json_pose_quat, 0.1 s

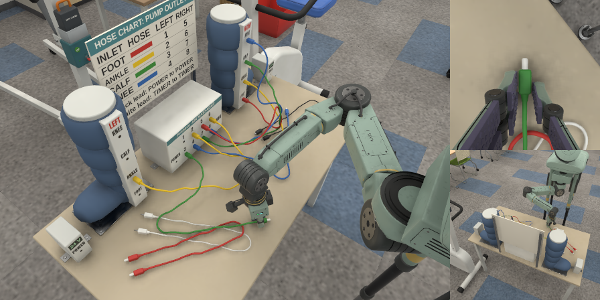R 524 16 23, -12 -14 -98, -75 67 0, 17. Base. Camera 340 479 913, 37 -54 -76, -81 -58 2
{"arm": {"position": [0.524, 0.016, 0.023], "rotation": [0.085, 0.407, -0.909, 0.041], "gripper": 0.017}, "base": [0.000, 0.000, 0.000]}

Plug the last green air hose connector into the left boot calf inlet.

{"arm": {"gripper": 0.006}}
